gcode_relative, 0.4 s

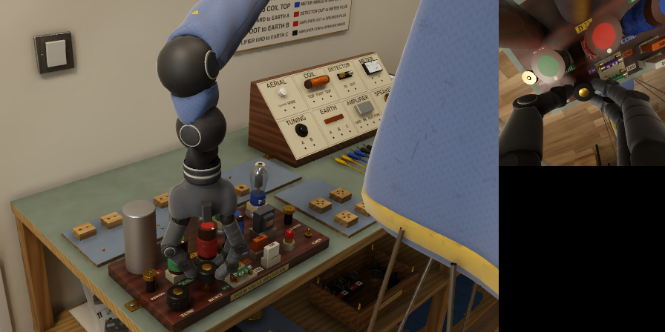R 454 166 78, -1 -3 -100, -50 -86 3, 27, tips 0 -24 175, 15 25 178, -15 25 177. Base. Camera -166 665 670, 65 -62 -44, -68 -73 4

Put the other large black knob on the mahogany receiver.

G91 G1 X0.1 Y0.0 Z-8.1 A0.0 B0.0 C0.0 S12.0
M100 (thumb) 0.0 -2.6 2.3
M100 (index) 0.0 1.9 1.0
M100 (middle) 0.0 0.9 -0.1
